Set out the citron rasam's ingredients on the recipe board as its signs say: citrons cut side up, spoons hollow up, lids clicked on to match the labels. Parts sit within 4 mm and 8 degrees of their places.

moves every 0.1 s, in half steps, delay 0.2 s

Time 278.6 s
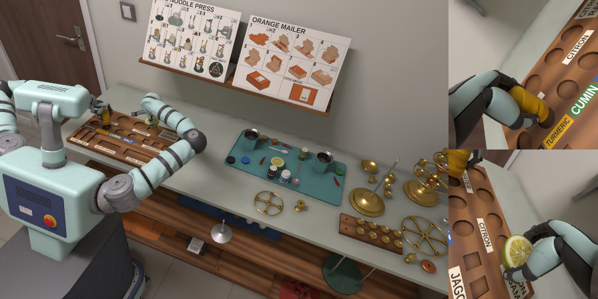C545 R432733520500600500484500599052t513507605i518572605m504571605e487689442 L370745536500600500448500414032t513484604i517439605m503439606e287687496

hold
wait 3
L502496496
hold
L502496496
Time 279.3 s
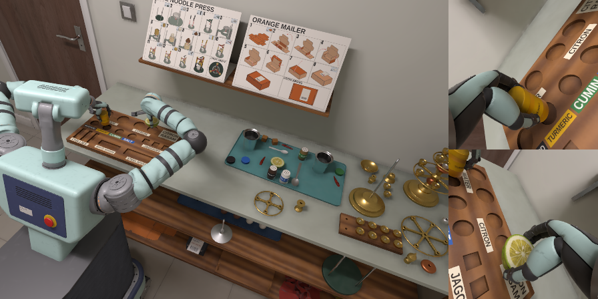C545 R432733520500600500484500599052t513507605i518572605m504571605e487689442 L370745536500600500449500414032t513484604i517439605m503439606e287688496

hold
hold
L498516501
L498534504
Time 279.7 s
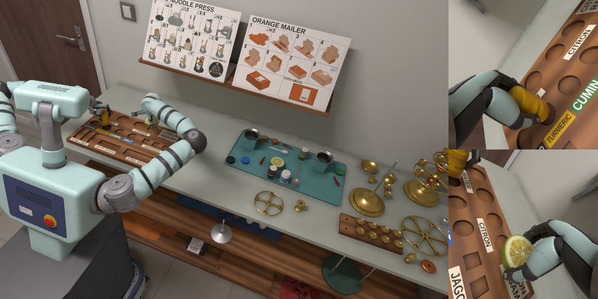C545 R432733520500600500484500599052t513507605i518572605m504571605e487689442 L370745536500600500448500414032t513484604i517439605m503439606e287688496

L499534503
L499524498
L501518497
L501514497502502499500
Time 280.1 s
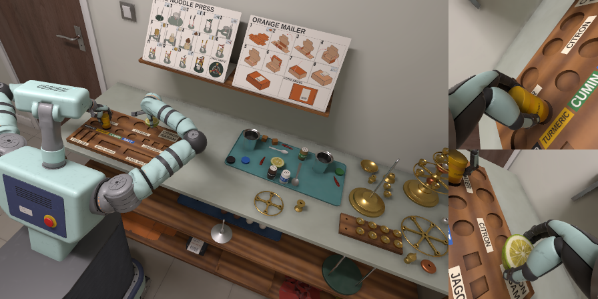C545 R432733520500600500484500599052t513507605i518572605m504571605e487689442 L370753537500600500449500414032t513484604i517439605m503439606e287691497

L501506497
L501500497500500500500
hold
hold
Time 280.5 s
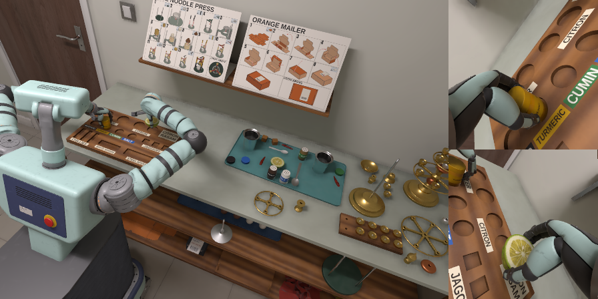C545 R432733520500600500484500599052t513507605i518572605m504571605e487689442 L370755537500600500448500415032t513484604i517439605m503439606e287692497

Lt500491499i500506499m500503499
Lt500499500i500501500m500501500
Lt500501500i500499500m500499500
Lt500501500i500498500m500498500
Lt500502500i500498500m500497500
Lt500502500i500497500m500497500
Rt500511499i499492500m501495500 Lt500508500i500492500m500491500
Lt500508500i500490500m500490500
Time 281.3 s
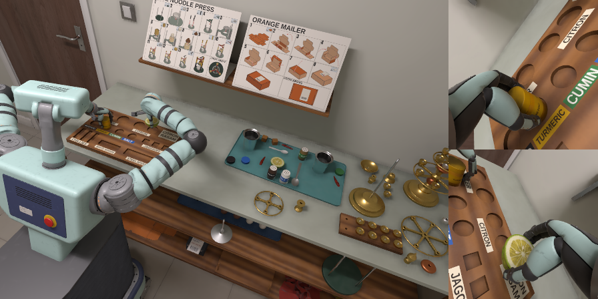C545 R432733520500600500484500599052t513507605i518572605m504571605e487689442 L370755537500600500448500415038t513487605i518436606m503436606e287693498

Lm500492499
hold
hold
hold
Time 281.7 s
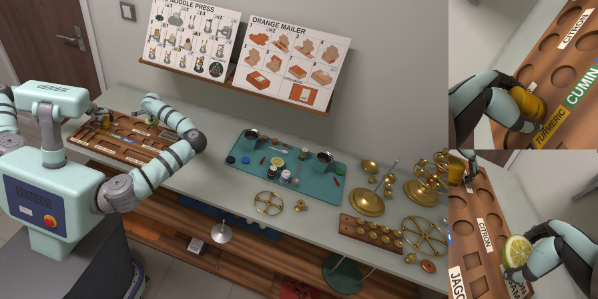C545 R432733520500600500484500599051t513507604i518571606m504570606e487689442 L370755537500600500448500415056t513495605i518426606m503426605e287692498

L499488498
L498474497
L499462496
L501454497
L499452498
